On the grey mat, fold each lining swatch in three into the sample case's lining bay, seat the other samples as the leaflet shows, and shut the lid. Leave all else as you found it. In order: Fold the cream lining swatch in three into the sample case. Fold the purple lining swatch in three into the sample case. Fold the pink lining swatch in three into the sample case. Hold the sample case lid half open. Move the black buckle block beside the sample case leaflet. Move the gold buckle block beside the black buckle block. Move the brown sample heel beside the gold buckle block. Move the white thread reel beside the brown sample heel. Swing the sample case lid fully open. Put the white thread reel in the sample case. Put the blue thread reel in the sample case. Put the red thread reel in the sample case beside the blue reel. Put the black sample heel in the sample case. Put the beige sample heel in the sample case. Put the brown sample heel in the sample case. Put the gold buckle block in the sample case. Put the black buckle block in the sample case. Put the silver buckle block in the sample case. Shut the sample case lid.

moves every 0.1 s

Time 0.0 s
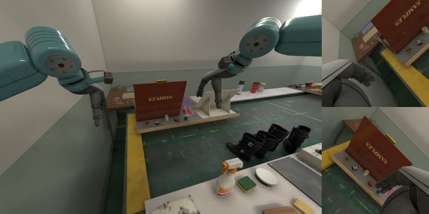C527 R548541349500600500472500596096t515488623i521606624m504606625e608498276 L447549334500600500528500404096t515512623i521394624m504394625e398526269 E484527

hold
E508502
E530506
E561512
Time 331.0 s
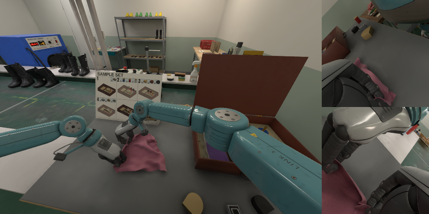C537 R459615331500600500400500496001t516541623i521557625m505557624e544556300 L453615305500600500402500518000t514455622i520443624m504443624e377554267 E500537

R499501500
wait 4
Rm500497499
Rt500506498i500494498m500498499
Rt500498500i500499500m500501500
Rt499493502i500503501m500503501
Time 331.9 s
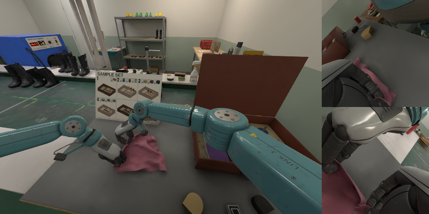C537 R459615331500600500400500496002t516540623i521557625m504557625e544556300 L453615305500600500402500518000t514455622i520443624m504443624e377554267 E500537

Rt499492502m500504501
hold
Ri500502500
Rt500497500i500503500m500503500
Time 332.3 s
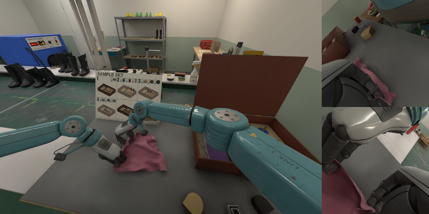C537 R459615331500600500400500496013t515533625i521560625m504561626e544556300 L453615305500600500402500518000t514455622i520443624m504443624e377554267 E500537

R500499500
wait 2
Lt502493497
Rt500498500i500502500m500501500
Rt500497500i500503500m500502500
Rm500502500
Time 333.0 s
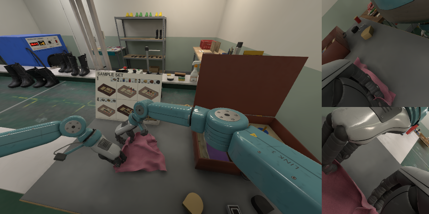C537 R459614331500600500400500496019t515530625i521564626m504564626e544556300 L453615305500600500402500518000t514455622i520443624m504443624e377554267 E500537

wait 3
Rt501499500i500502500m500502500
Rt501497500i500503500m500503500
R500499500m500503500
hold
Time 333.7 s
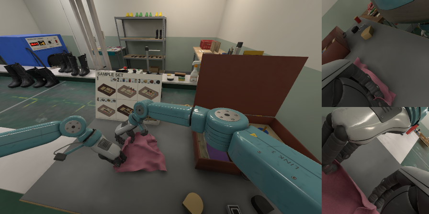C537 R459614331500600500400500496027t515526625i521568626m504568626e544556300 L453615305500600500402500518000t514455622i520443624m504443624e377554267 E500537

hold
hold
Rt500499500i500501500m500501500
R500498500
R501496500i500501500
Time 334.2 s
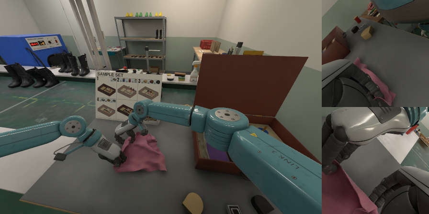C537 R459614331500600500400500496029t515525625i521569626m504569626e544555300 L453615305500600500402500518000t514455622i520443624m504443624e377554267 E500537

R501492501t500499500i500501500
R502488501500499500500m500501500
R502484501
R502482501500499501500t500499500i500501500
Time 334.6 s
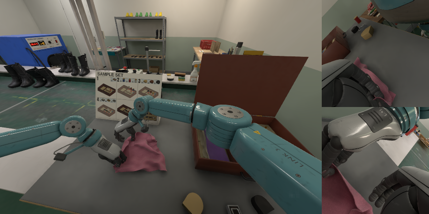C537 R460609332500600500400500495031t515524625i521570626m504570626e545553301 L453615305500600500402500518000t514455622i520443624m504443624e377554267 E500537

R503482501
R504483502500499500500t500499500m500501500
R505485502t500499500
R505488502500499500500
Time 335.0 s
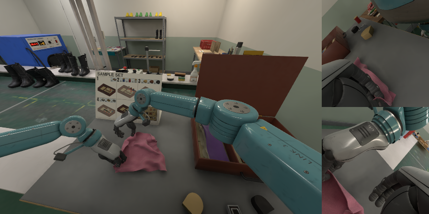C537 R461602332499600500400499494033t515523625i521571626m504571626e547549302 L453615305500600500402500518000t514455622i520443624m504443624e377554267 E500537

R506493502500498500500
R509496502500497500500
R514497502500496500500e511496502
R519498501500496500500
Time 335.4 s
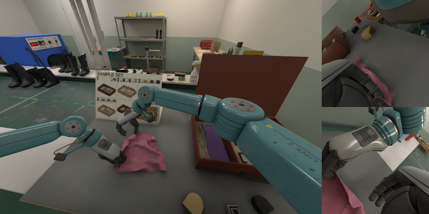C537 R465599333499600500401499490033t515523625i521571626m504571626e551548302 L453615305500600500402500518000t514455622i520443624m504443624e377554267 E500537

R523498501500496500500
R525499501500495500500
R526499501500495500500
R527500500500496499500
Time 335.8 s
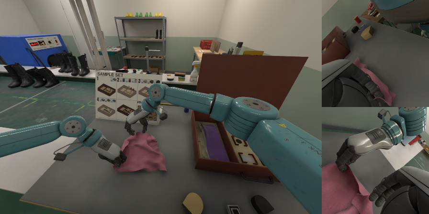C537 R476599334499600501401499483033t515523625i521571626m504571626e560549303 L453615305500600500402500518000t514455622i520443624m504443624e377554267 E500537

R525500500500496499500
R523500500500496500500
R518499500499496500500
R515500500499497500500e511498499
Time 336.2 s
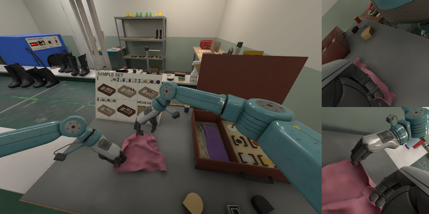C537 R486598334499600501403500477033t515523625i521571626m504571626e568550303 L453615305500600500402500518000t514455622i520443624m504443624e377554267 E500537

R512501500500497500500
R510502500
R508503500500498500500
R507504500
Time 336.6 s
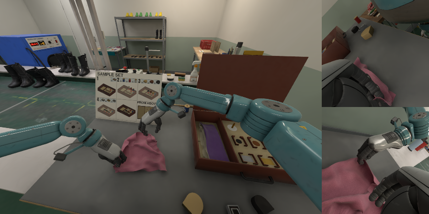C537 R490599334499600501403499474033t515523625i521571626m504571626e571550302 L453615305500600500402500518000t514455622i520443624m504443624e377554267 E500537

R506504500500498500500
R505504500
R504504500500499499500
R503504500500499499500
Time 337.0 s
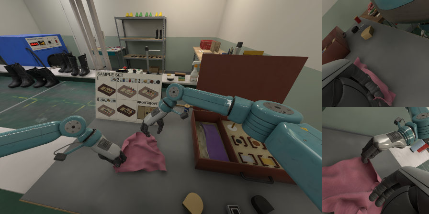C537 R493601334500600501404500472033t515523625i521571626m504571626e573551302 L453615305500600500402500518000t514455622i520443624m504443624e377554267 E500537

R501502500500499500500
hold
hold
hold
R500505501
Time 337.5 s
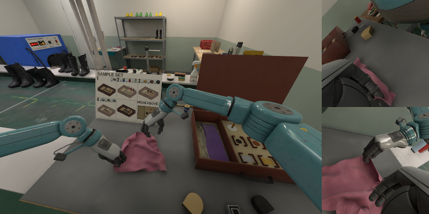C537 R493602334500600501404500471033t515523625i521571626m504571626e573551302 L453615305500600500402500518000t514455622i520443624m504443624e377554267 E500537

R500509501
R500512501499500500500
R500514501m500499500
R500515501
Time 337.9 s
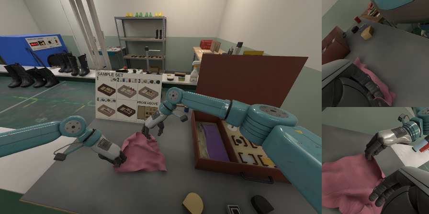C537 R493606334500600500404500471033t515523625i521571626m504571626e572554302 L453615305500600500402500518000t514455622i520443624m504443624e377554267 E500537

R501515500
R501513500
R500510501
R500506501
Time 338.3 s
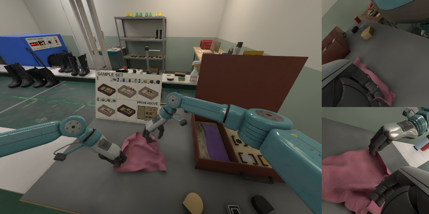C537 R493612334500600500404500471033t515523625i521571626m504570626e571557301 L453615305500600500402500518000t514455622i520443624m504443624e377554267 E500537

R500502500
hold
Rt500503500i500497500m500497500
Rt500505499i500496499m500498499
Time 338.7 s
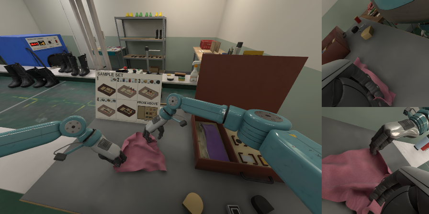C537 R493613334500600500404500471030t515524625i521569626m504569626e571557301 L453615305500600500402500518000t514455622i520443624m504443624e377554267 E500537

Rt500503500i500497500m500497500
Rm500499500
Rt500505499i500496500m500498500
Rt500501500i500499500m500499500
Rt500506499i500496499m500497499
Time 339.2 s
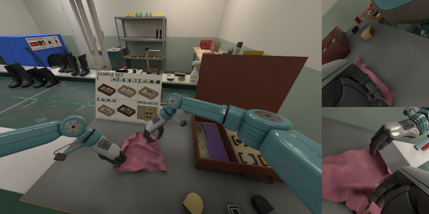C537 R493612334500600500404500471021t515529624i521565625m504566625e571557301 L453615305500600500402500518000t514455622i520443624m504443624e377554267 E500537

Rt500500501i500499500m500498500
Rt500502500i500497500
Rt500500501i500499500m500499500
Rt500503500
Rt501508498i500496499m500497499
Rt500503499i500497500m500496500
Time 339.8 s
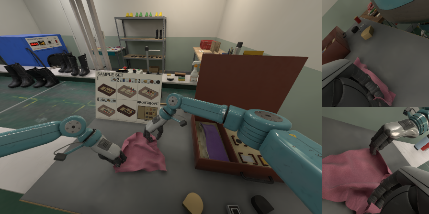C537 R493612334500600500404500471015t515533624i521562625m504564625e571557301 L453615305500600500402500518000t514455622i520443624m504443624e377554267 E500537

Ri500501500m500501500
Rt500504499i500498500m500499500
Rt501511497i499495498m500498499
Rt501512497i499493498m500496499
